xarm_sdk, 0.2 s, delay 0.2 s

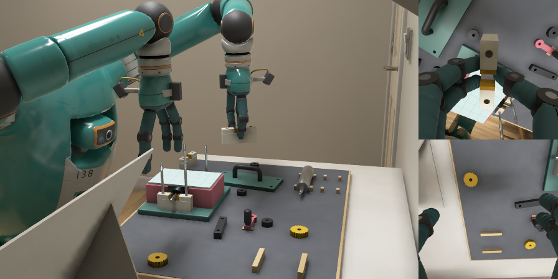R 432 -172 1011, 1 0 -100, -15 99 0, 110, tips 0 -64 146, 12 63 147, -12 63 147. L 470 120 986, 1 2 -100, 56 -83 -1, 10, tips 0 14 145, 12 -14 146, -12 -13 146. Base. Camera 898 -932 1285, -42 87 -27, 90 43 -2
right.set_servo_cartesian([431.6, -171.7, 1010.5, 180.0, 0.5, -171.5])
right.set_gripper_position(743)
right.move_thumb(0.0, -64.5, 145.5)
right.move_index(11.5, 62.9, 146.9)
right.move_middle(-11.5, 62.8, 146.5)
left.set_servo_cartesian([469.9, 119.6, 986.4, -179.5, -0.8, 34.4])
left.set_gripper_position(69)
left.move_thumb(0.0, 13.9, 145.0)
left.move_index(11.5, -13.5, 146.3)
left.move_middle(-11.5, -13.2, 146.4)
base.move(0.0, 0.0, 0.0)

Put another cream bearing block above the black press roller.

right.set_servo_cartesian([431.8, -171.6, 1010.2, 180.0, 0.5, -171.5])
right.set_gripper_position(747)
right.move_thumb(0.0, -64.8, 145.5)
right.move_index(11.5, 63.3, 146.8)
right.move_middle(-11.5, 63.2, 146.5)
left.set_servo_cartesian([389.2, 141.8, 986.3, -178.4, -0.5, 17.5])
left.set_gripper_position(0)
left.move_thumb(0.0, -6.3, 135.0)
left.move_index(11.5, 1.8, 139.8)
left.move_middle(-11.5, 3.1, 140.1)
base.move(0.2, -0.2, 0.0)
